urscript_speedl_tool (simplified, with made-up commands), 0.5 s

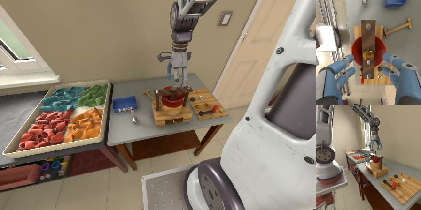R 88 313 454, 1 100 0, -22 0 98, 68, tips 18 -42 147, 18 42 147, -18 41 147, -18 -42 147. Camera 583, 0 73 68, 100 0 0

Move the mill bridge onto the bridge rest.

speedl(in_tool([0.008, 0.000, 0.002, 0.00, 0.01, 0.02]), a=5)
rq_move(120)
set_thumb([0.000, 0.002, 0.000])
set_index([0.000, -0.002, 0.000])
set_middle([0.000, -0.003, 0.000])
set_ring([0.000, 0.003, 0.000])
